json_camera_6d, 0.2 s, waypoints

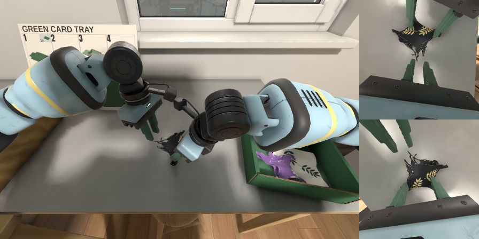R 3 88 410, -38 46 80, 52 -61 60, 58. L -82 40 410, 15 75 64, -43 63 -64, 22. Base. Head 0 46. Camera 1152, 0 -70 -72
{"right": {"position": [0.003, 0.088, 0.410], "rotation": [-0.766, -0.643, 0.012, 0.521, -0.609, 0.598], "gripper": 0.058}, "left": {"position": [-0.082, 0.040, 0.410], "rotation": [0.891, 0.181, -0.416, -0.429, 0.633, -0.644], "gripper": 0.022}, "base": [0.000, 0.000, 0.000], "head": [-0.001, 0.799]}

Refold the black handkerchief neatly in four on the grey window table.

{"right": {"position": [0.003, 0.084, 0.404], "rotation": [-0.766, -0.643, 0.023, 0.521, -0.599, 0.609], "gripper": 0.055}, "left": {"position": [-0.088, 0.036, 0.405], "rotation": [0.915, 0.121, -0.385, -0.365, 0.652, -0.664], "gripper": 0.026}, "base": [0.000, 0.000, 0.000], "head": [-0.001, 0.798]}
